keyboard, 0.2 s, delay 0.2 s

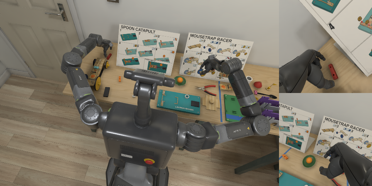R 396 815 718, -40 91 8, 20 0 98, 19, tips 15 23 124, 15 71 126, 6 43 74, -10 41 66, -22 40 59. L -220 969 1026, 0 100 0, -36 0 -93, 50, tips 15 -2 125, 15 -91 126, 6 -43 74, -10 -40 66, -22 -39 60. Base. Camera 1023, 2 83 56, 100 -2 0

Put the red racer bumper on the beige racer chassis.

R> x1 L> f10
